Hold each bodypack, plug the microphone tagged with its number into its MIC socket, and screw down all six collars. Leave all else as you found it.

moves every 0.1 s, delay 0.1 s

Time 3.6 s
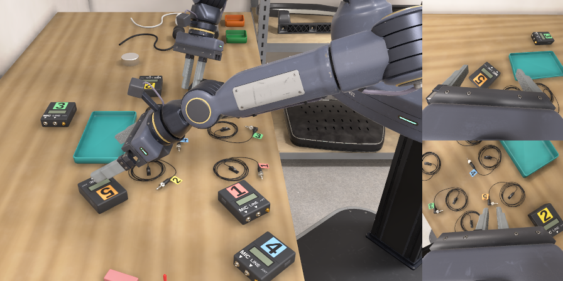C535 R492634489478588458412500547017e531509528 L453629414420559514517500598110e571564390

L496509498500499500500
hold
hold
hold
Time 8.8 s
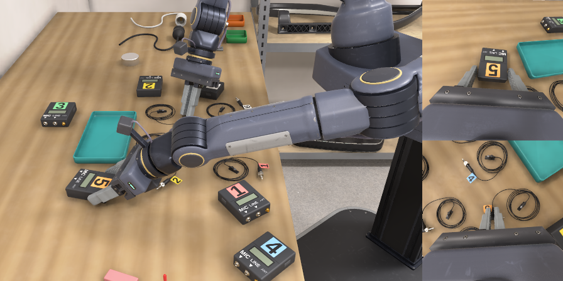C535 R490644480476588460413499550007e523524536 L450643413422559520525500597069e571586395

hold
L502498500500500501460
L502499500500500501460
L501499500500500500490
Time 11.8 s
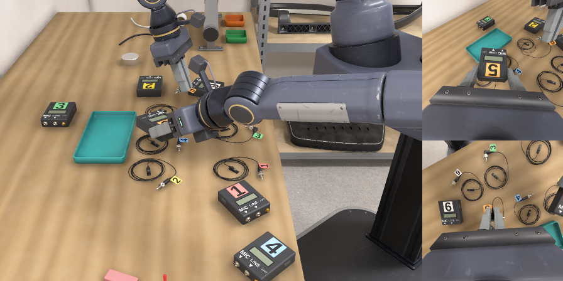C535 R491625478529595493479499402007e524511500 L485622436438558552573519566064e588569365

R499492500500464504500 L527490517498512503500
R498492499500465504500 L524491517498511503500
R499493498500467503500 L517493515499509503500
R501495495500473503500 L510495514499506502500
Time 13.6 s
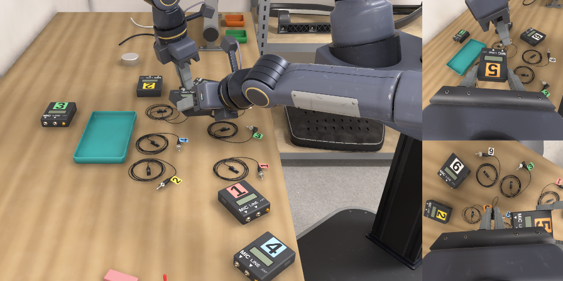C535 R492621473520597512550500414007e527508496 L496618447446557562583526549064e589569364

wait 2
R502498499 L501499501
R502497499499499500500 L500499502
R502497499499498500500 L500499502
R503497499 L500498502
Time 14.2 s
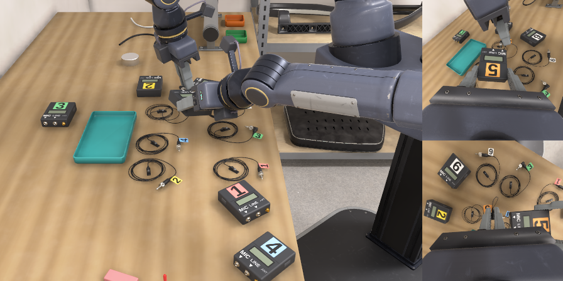C535 R492620473519597511551499414007e527507497 L496618448446557562583526549064e588569364

R503498497 L500498502
R503499496 L500499503
R503499497 L500499503
R503499497 L500499503
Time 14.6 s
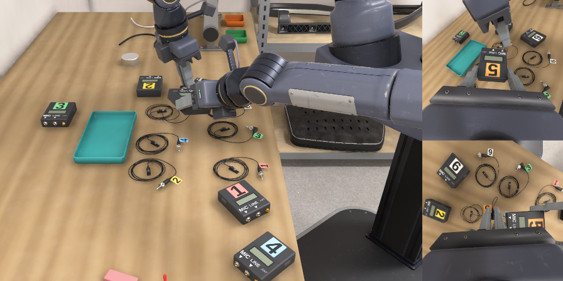C535 R492620472519597511552500414007e528507496 L495618449446557562583526549064e588569365

hold
hold
hold
R504498496 L499499504
R505498493 L498499506
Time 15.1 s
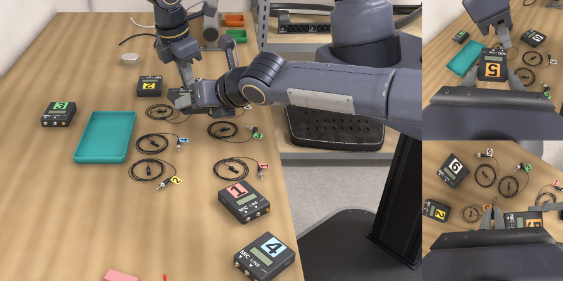C535 R493620472519597512552500414007e528507496 L495618449446557562583526549064e587569365

R505499493 L498499507
R506499491 L498499508
R506498491 L498498509
R506498491 L498498509
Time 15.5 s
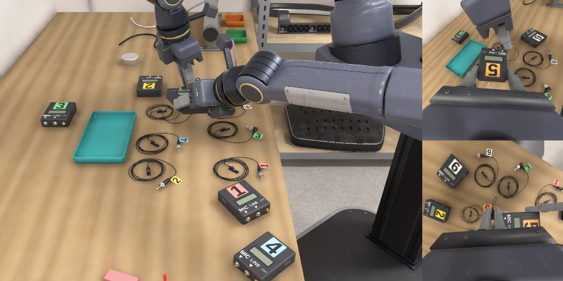C535 R493620471519597513551502414007e528507495 L494618450446558562584526548064e586569367

hold
hold
R504499495 L500499505
R502499498 L502499502
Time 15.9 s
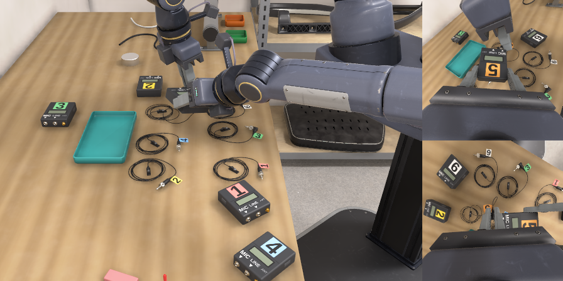C535 R493620471518597513551502414007e528507495 L494618450447558562584526548064e586569367

R500499500 L502498501
R500499501499500499510 L502498500
R500499501500500500506
hold
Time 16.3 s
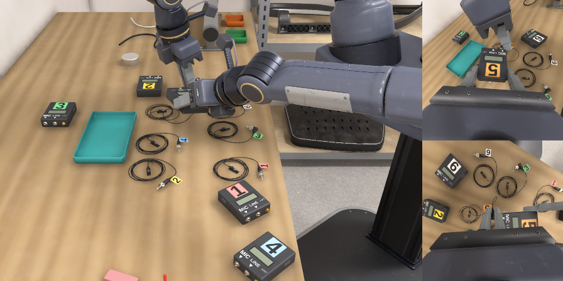C535 R493620471520597511552499414007e528507496 L494618450446557562583526549064e586569366

hold
hold
hold
R501497500
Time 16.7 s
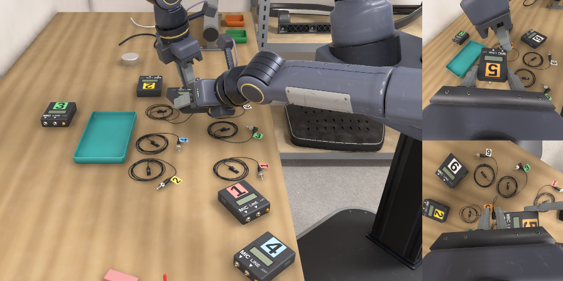C535 R493620471520597511552500414013e528507496 L494618450446557562583526549064e587569366

R499490499501501500500
R497484499502503500504 L501499501
R496488499509510500500 L501498501499500503500
R495495500515519501500 L501498500497500507500
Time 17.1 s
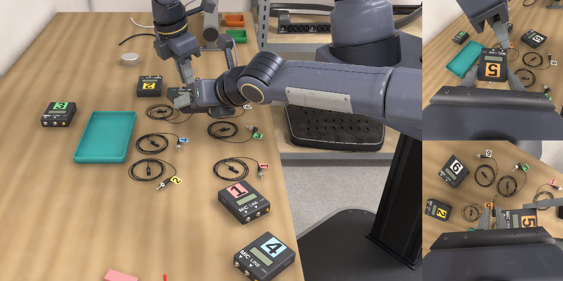C535 R492616471520597513548502412013e529507494 L494618450446557562583526549064e586568366

R495499500518526503500 L502497499493500512500
R495499500517529506500 L504498503491500515500e493445515
R497499500511524506500 L508500509493502512500e485425537
R499499500506517505500 L505497504495501510500e486425551
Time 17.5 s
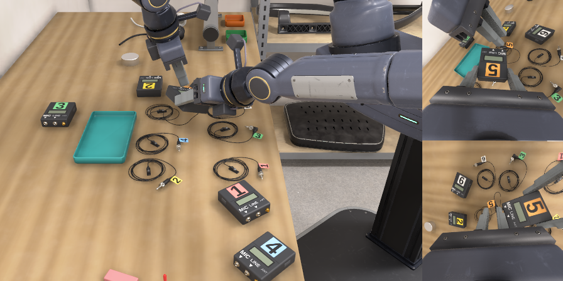C535 R489615471523593528517524404017e528510485 L494618450437553557578543546064e585556369

R500498501504513504500 L499493496495498510500e491448545
R500499499503512504500 L500495495495499509500e495470533
R500499499503512504500 L501497497495500508500e495484525
R500499499503515505500 L502497500494500511500
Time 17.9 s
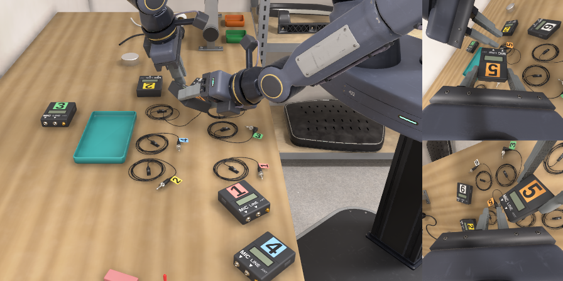C535 R488615471523593529491532406017e529511482 L495617451430548553570558541064e580531390

R501500500502525506500 L504497502491499517500
R503502500501534506500 L504496502487499523500
R503503500499538504500 L504496502486500524500
R502504497497536501500 L505497501488500521500
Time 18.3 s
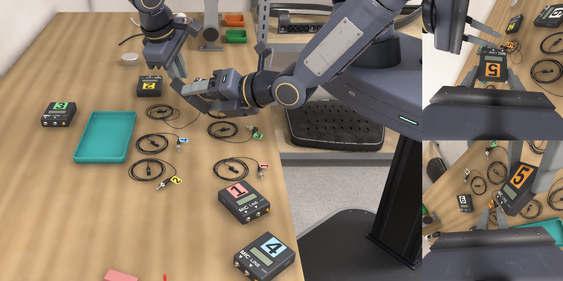C535 R488616471526594523458533415017e529511482 L496615451420537547555577533064e578527402

R500503496496534498500 L505497503490500518500
R500502496497529496500 L504498502492500513500
R500501497498520495500 L503498501496500508500
R501500497499511495500 L502499500499500504500
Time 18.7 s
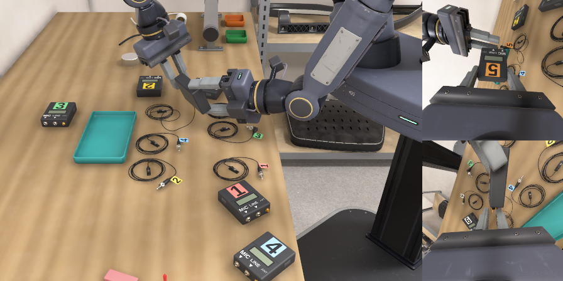C535 R488618469536593503421532447017e525513485 L497615452412521542531593518064e574530411

R502499499499505497500
R501499500
L501498501500500500500
hold
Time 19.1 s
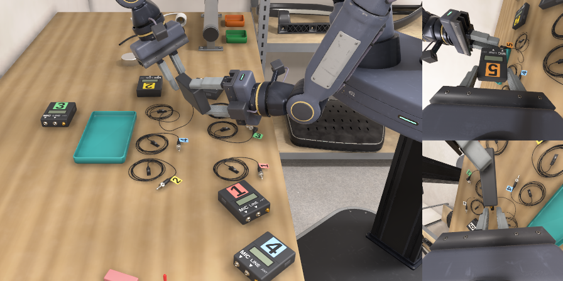C535 R488618469539592499419534453017e524514486 L497615452411520542529594518064e573530411

hold
hold
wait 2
R506504500
R510508500
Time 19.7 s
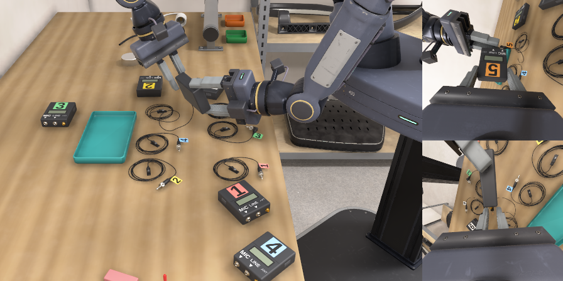C535 R488618469539592499419534452017e524514486 L497615452411520542530594518064e574530411

R511505501500500499500
R510502502
R513513502
R515526501 L500498498
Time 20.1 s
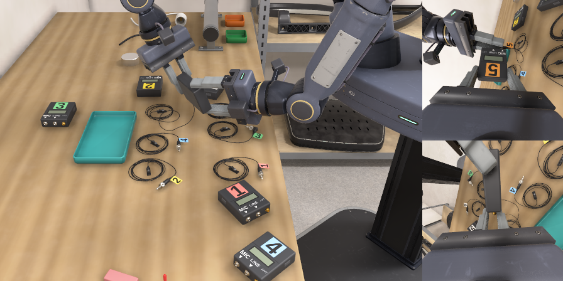C535 R492621469539592499419534452018e525514486 L498615452412521543530594517064e574530411

R507524497
R495511494
R487488495
R487472499
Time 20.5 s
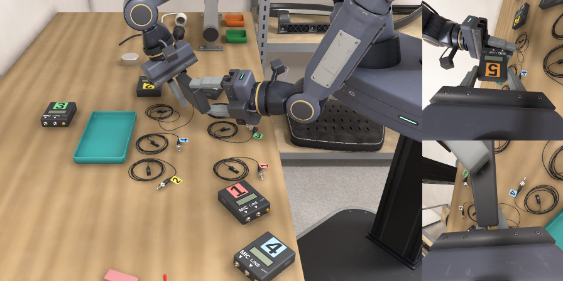C535 R491627468541591499419535452017e522518484 L497614452411520541529594518064e574530411

R497474504500500501500
R510489507
R517510505 L502499499500501500500
R516525501
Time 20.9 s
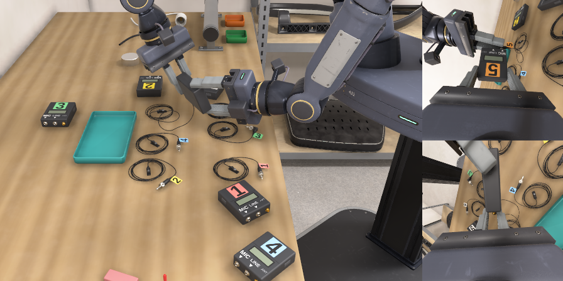C535 R493622470539592499419534452018e525514486 L498615452412521543530594517064e574530411

R506524496
R494511493
R487489495
R488473499
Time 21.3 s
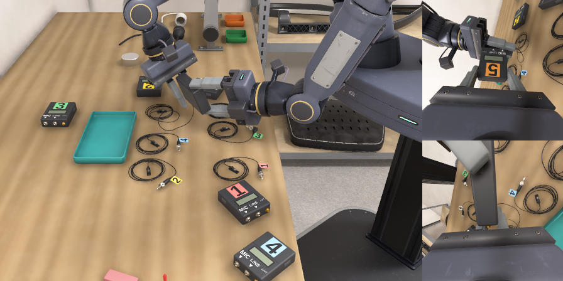C535 R491627468540592499419535452017e522518483 L496615451411519541529594518064e573530411

R498475504
R509487507
R516510505
R516525501
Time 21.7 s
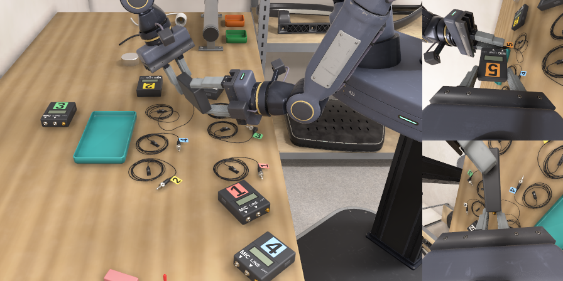C535 R492621469539592499419534452017e525514485 L498615452412520543530594517064e574530411

R507524496
R494511494
R487489495
R488473499
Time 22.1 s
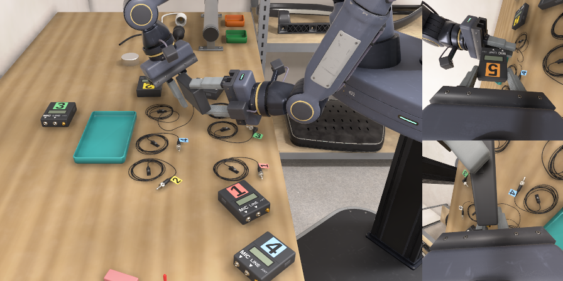C535 R491627468540592499419535452017e522518484 L497615451411520542529594518064e574530411

R497474503
R510488506
R517510505
R516526502 L500498498
